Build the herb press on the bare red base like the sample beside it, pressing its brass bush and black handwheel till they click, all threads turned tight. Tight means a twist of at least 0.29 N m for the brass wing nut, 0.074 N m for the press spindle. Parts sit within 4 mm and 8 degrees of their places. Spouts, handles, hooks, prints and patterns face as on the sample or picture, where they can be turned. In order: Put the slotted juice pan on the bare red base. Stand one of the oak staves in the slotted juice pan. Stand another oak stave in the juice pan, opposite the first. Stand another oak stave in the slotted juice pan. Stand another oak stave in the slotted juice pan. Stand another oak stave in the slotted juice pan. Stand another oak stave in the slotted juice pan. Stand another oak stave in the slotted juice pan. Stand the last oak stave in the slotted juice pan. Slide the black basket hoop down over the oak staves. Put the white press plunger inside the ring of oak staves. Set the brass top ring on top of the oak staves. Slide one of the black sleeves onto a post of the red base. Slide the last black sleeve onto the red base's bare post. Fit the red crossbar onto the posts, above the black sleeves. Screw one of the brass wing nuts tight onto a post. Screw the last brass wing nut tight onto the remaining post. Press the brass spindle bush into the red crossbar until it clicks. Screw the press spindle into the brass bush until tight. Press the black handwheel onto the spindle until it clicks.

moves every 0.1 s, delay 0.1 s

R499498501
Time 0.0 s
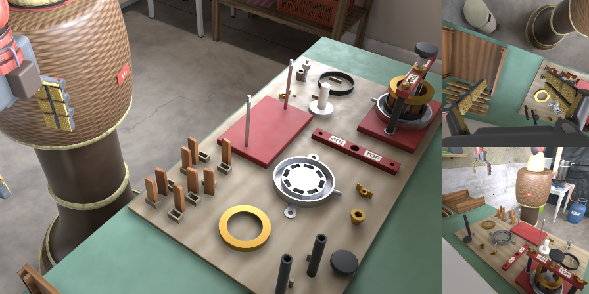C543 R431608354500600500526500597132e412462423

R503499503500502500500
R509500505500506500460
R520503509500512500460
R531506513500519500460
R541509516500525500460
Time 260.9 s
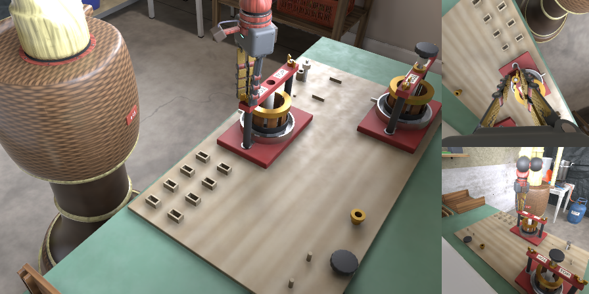C543 R515643443499600500460500592021e448496462

hold
hold
R499498499500523499500
R499498499500545499500
R499498499499555500500
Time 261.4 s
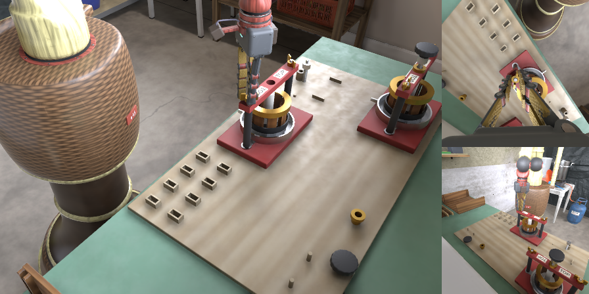C543 R515643443499600500480500598017e448496462

R499498499499555500500
R499498499499556500500
R499498499499556500500
R499498498499556500500
R499498498499555500500
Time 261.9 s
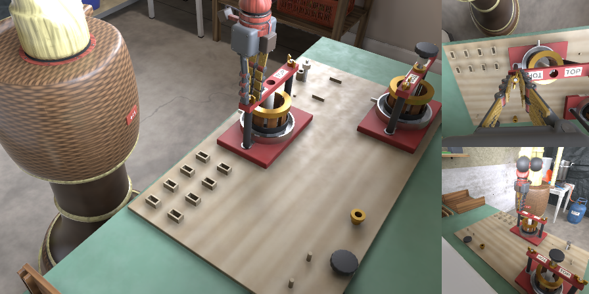C543 R515644443499600501572500569017e448497462

R499498498499555500500
R499498498498556500500
R499498498498556500500
R499498498499555500500
R499498498499555500500
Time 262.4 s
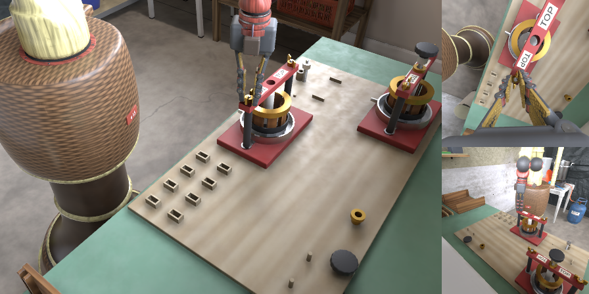C543 R515644443499600500597501476017e448497462

R499498498499556500500
R499498498499556500500
R499498498499555500500
R499498498499555500500
R499498498498552501533
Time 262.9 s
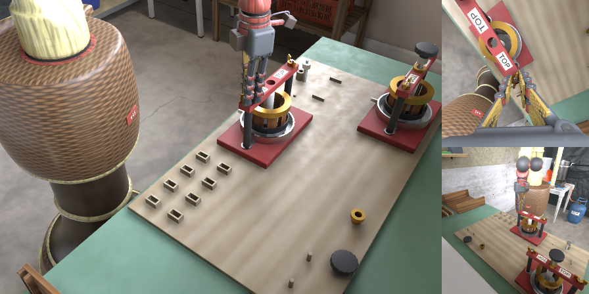C543 R515644443500600501531501405017e448497462

R499498498499534501500
R498498498499513500500
hold
hold
R499499500
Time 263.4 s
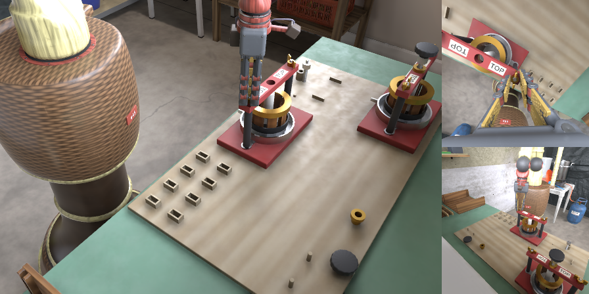C543 R515643443500600500491500400026e448496462

hold
hold
hold
hold
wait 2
R498498500500477500500
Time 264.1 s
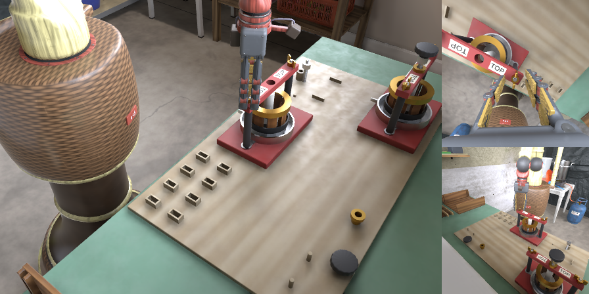C543 R515644443499600500492500400051e448497462

R498498500501454500500
R498499500501444500500
R499499499501444500500
R499499499500443500500
R499498499500443500500
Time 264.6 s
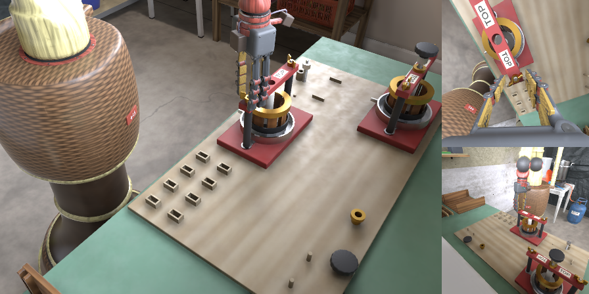C543 R515644443499600500560501420051e448497462

R498498500501444500500
R498498499501444500500
R499499499501443500500
R499499499501443500500
R499498499501444500500
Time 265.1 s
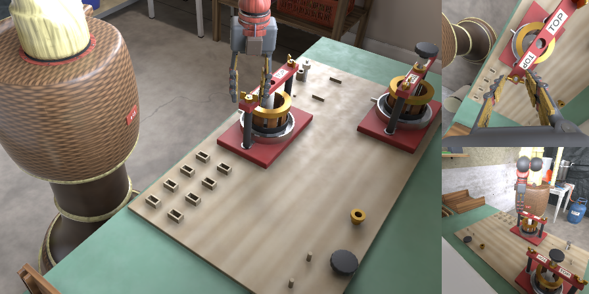C543 R515644443499600500599501511051e448496462

R499498499501444500500
R499498499500443500500
R499499500500443500500
R499499500501443500500
R499499499501444500500
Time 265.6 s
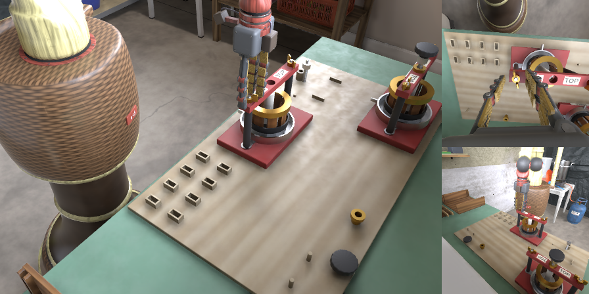C543 R515644443499600500542501591051e448496463

R499498499501444500500
R499498500501443500500
R499498500501443500500
R499499499500444499500
R499499499500444499500
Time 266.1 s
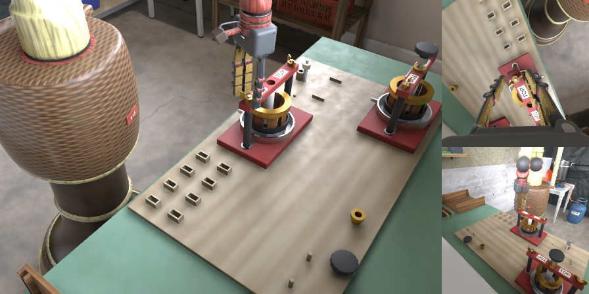C543 R515644443499600500443499582051e448497462

R498499500501443500500
R498498500501443500500
R499498499501444500500
R499498499500444500500
R499499500500443500464
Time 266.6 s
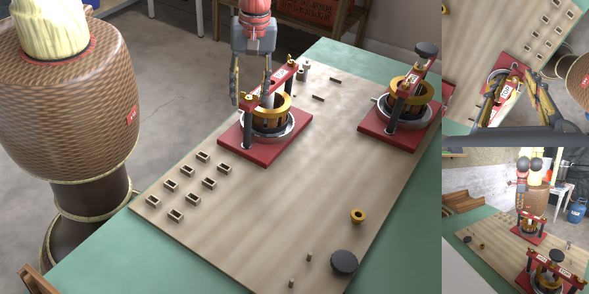C543 R515644443499600500400499494051e448496462

R499499500501443500500
R499498500501446500500
R499498499501461500500
R498498500500478499500
R498499500500491499500
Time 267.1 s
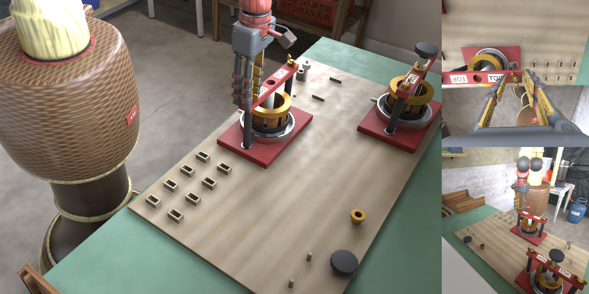C543 R515644443499600500445499416040e448496462

R498499500500497500500
hold
hold
hold
R499498498500500500496
R499498498500512500500
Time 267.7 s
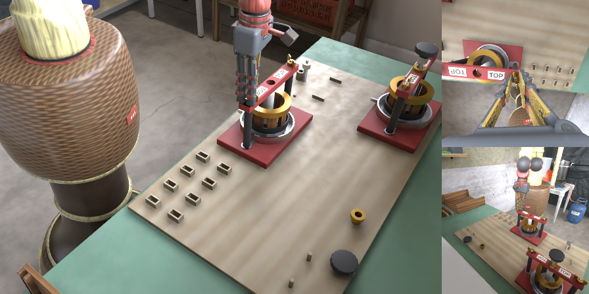C543 R515644443499600500453500412017e448496463

R499498498500535500500
R499498498499551500500
R499498498499557500500
R498498498499558500500
R498498498499558500500
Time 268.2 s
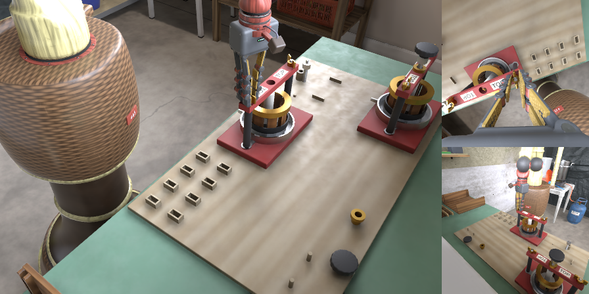C543 R515644443499600500410500456017e448496462

R498498498499558500500
R498498498499558500500
R498498498499558501500
R498498498499558501500
R498498499499558501500
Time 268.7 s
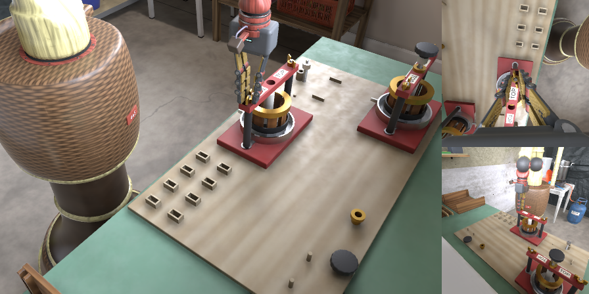C543 R515644443500600500416500554017e448496462

R498498499499558501500
R497498499499558500500
R497498499499558500500
R498498499499558500500
R498498499499558501500
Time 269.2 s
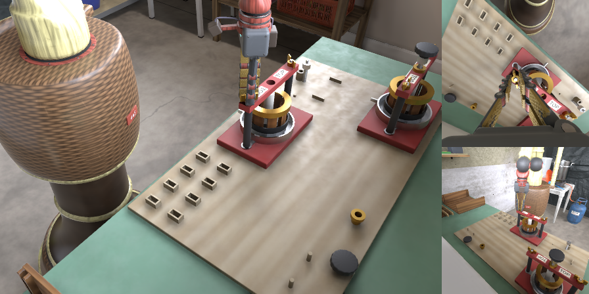C543 R515644443500600500504500600017e448496462

R498498499499558501500
R498498499499558500500
R498499499499556500500
R498499499499552500500
R498499499499548500500
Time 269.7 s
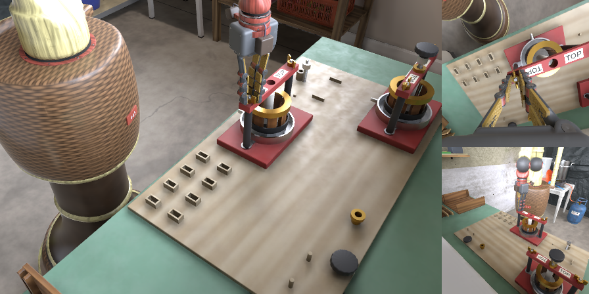C543 R515644443499600500588500547017e448496462

R498499500499544500500
R499499499499541500500
R499499499499541500500
R499499499500541500500
R499499499500541500500
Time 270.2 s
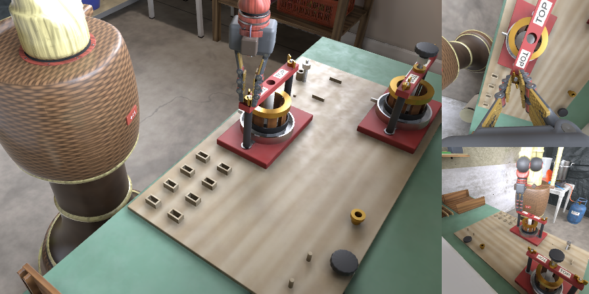C543 R515644443500600500595500469017e448496462

R499499499499541500500
R499499499499541500500
R499499499499540500500
R499499499500540500500
R499499499500541500500
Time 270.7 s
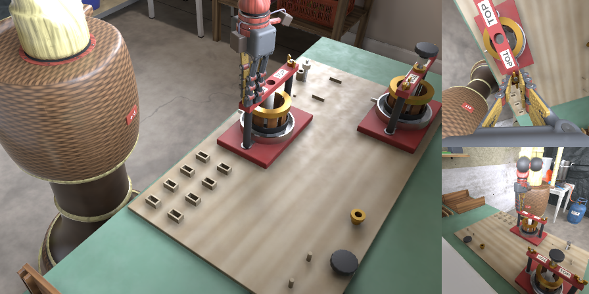C543 R515644443500600500550500413017e448497462

R499499499499541500500
R499499499499532500533
R499499499499516500500
hold
hold
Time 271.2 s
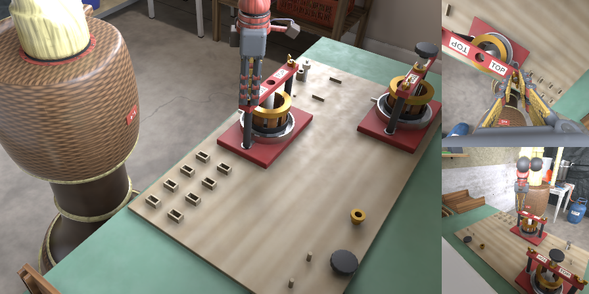C543 R515644443500600500493500400017e448497462

hold
R499498499500500500500
hold
hold
hold
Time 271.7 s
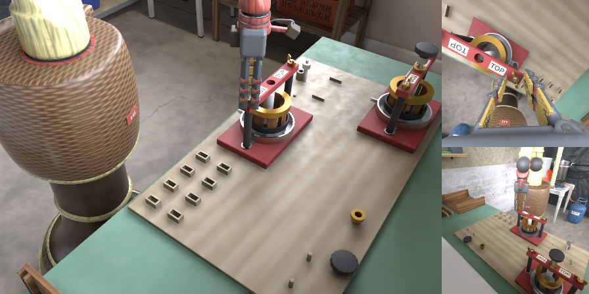C543 R515644443500600500493500400046e448497462

hold
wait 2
R498499500500478500500
R498499500500457500500
R499498500501448500500
R499498499501447500500
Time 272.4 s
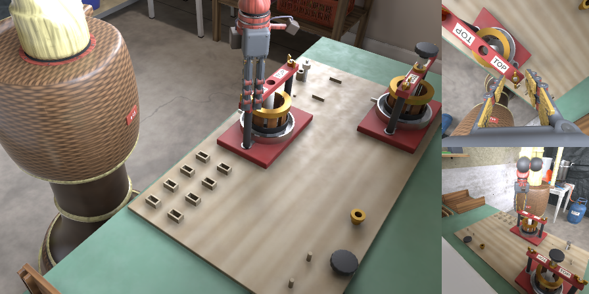C543 R515644443500600500523500403050e448497463

R499499499501447500500
R498499499500447500500
R499498499500447500500
R499498500501447500500
R499498500501447500500
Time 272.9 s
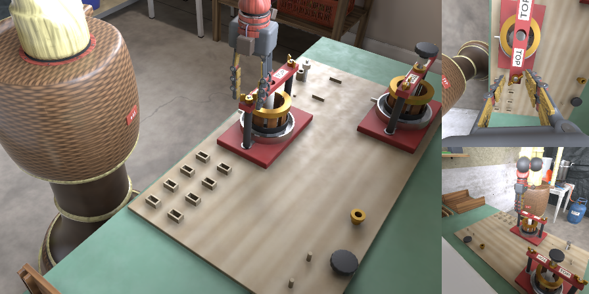C543 R515644443499600500593500463050e448497463

R498499499501447500500
R498499499500447500500
R499499499500447500500
R499498499501447500500
R499498499501447500464
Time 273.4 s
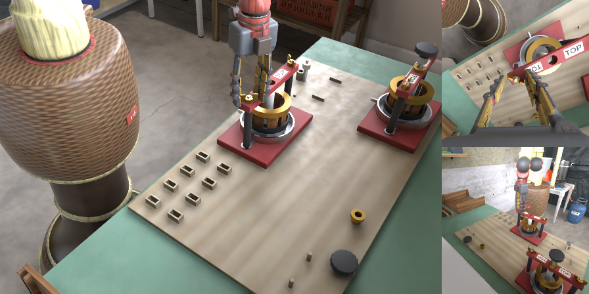C543 R515644443499600500583501556050e448497462

R499498499501447500500
R499499500500450500500
R499499500500463500500
R499499500500478500500
R499498499500491500500
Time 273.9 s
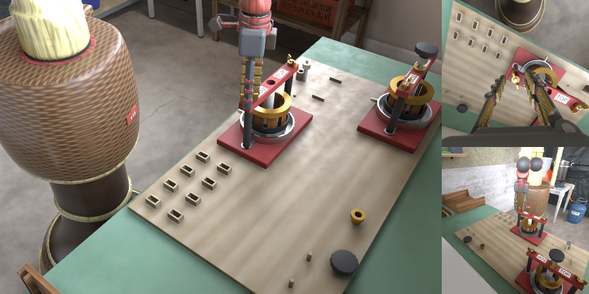C543 R515644443499600500511500599043e448497462

hold
hold
hold
R499498499500516499500
R499499499500532499500
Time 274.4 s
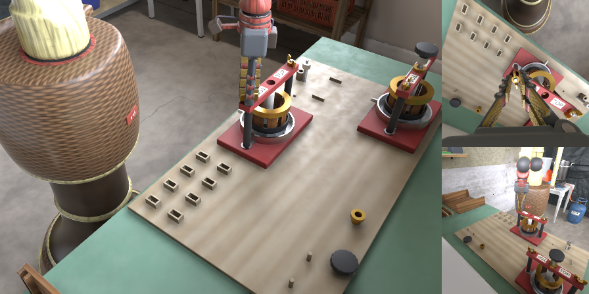C543 R515644443499600500502500600017e448497462

R499499499500539500500
R499499499500540500500
R499499499500540500500
R499499499499540500500
R499499499499540500500
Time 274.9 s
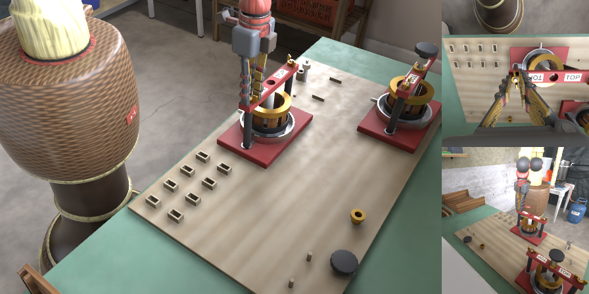C543 R515644443499600500563500578017e448497462

R499499499499540500500
R499499499499540500500
R499499499499540500500
R499499499499539500500
R499499499499539500500
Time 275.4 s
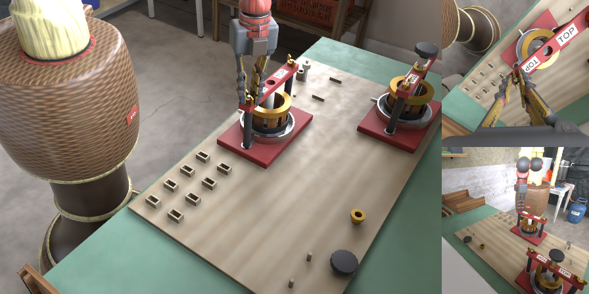C543 R515644443499600500599501516017e448497462

R498499499499540499500
R498499499499539499500
R499498499500498500500
hold
hold
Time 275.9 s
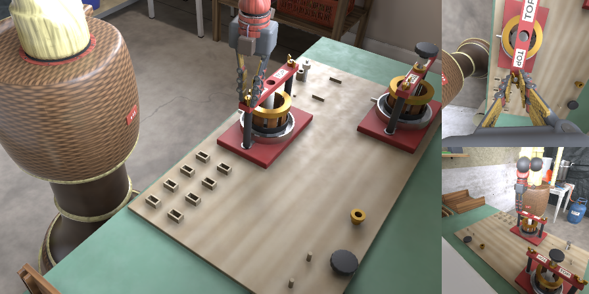C543 R515644443499600500594501467018e448497462

hold
hold
R499498500500520500504
R499498500499536500500
R498498500499529500500
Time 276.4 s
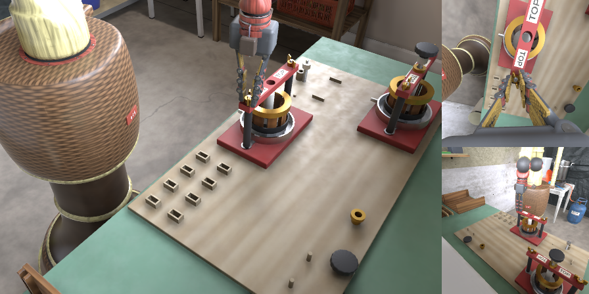C543 R515644443499600500591501459018e448497462

R498498500500513499500
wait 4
R498498500500502500511
hold
hold
hold
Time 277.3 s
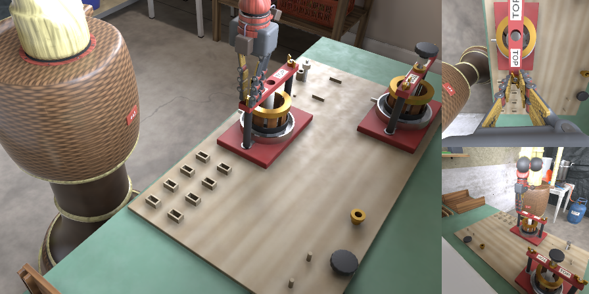C543 R515644443500600500583500444018e448497463

hold
hold
R499498499
hold
hold
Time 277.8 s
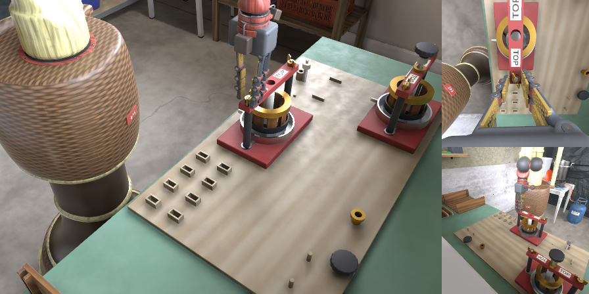C543 R515644443500600500582500443029e448496463

hold
R499494500
R499489499
R501480498
R503475495500500500514
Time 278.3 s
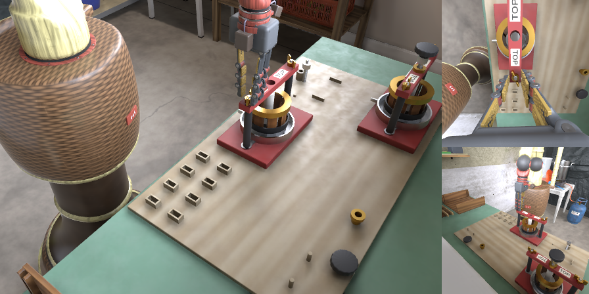C543 R515641443500600500582500443029e447496463

R511478488
R519488481
R526504474
R531515469
R533521467
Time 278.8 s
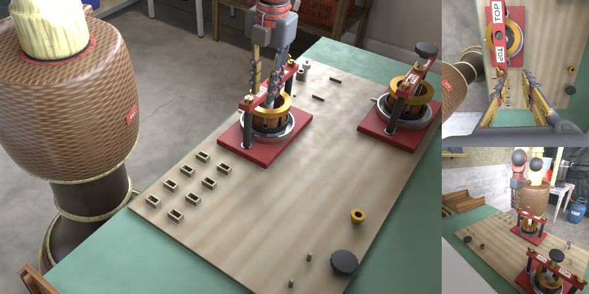C543 R524636434499600500582501443034e449496460

R533523468
R531524468
R531523468
R532523468
R532524469
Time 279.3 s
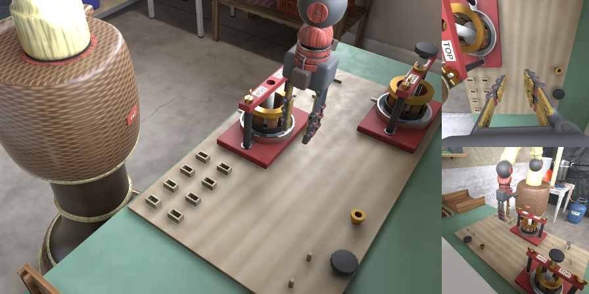C543 R542649417499600501582502443043e466511449

R533525469499500498500
R533525469
R533524469
R532524469
R532524469
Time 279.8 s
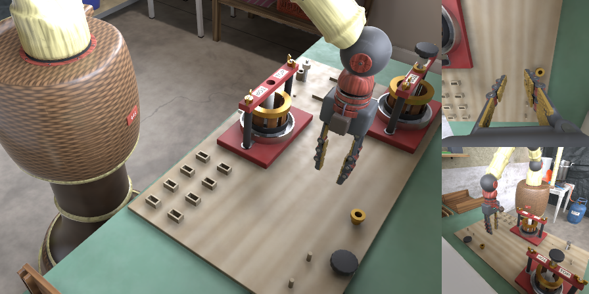C543 R560663401499600501582501443043e481531438

R530523471
R524520477
R517516484
R510510491
R504504496
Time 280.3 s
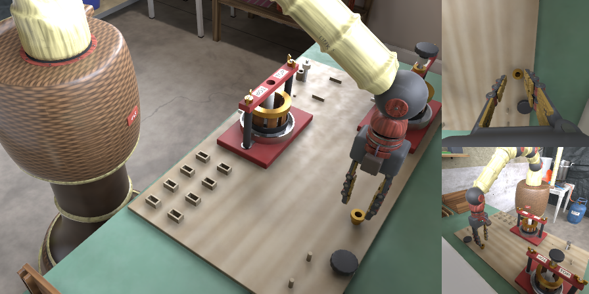C543 R573674388499600500582501443043e490553430

R500501500
hold
hold
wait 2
R499498502
hold
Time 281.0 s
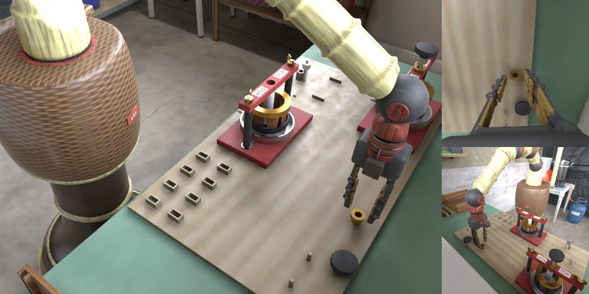C543 R574675387500600500582500443043e491555430

hold
R499498501
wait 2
R499501501
R499505500
R499510500
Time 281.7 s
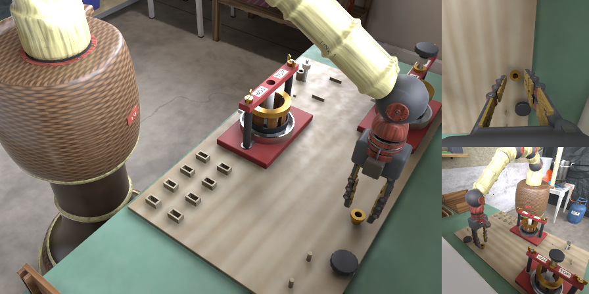C543 R574676388500600500582500443043e491555430

R499513500500500499477
R499510501
R499503501
R499499501500500500500
hold
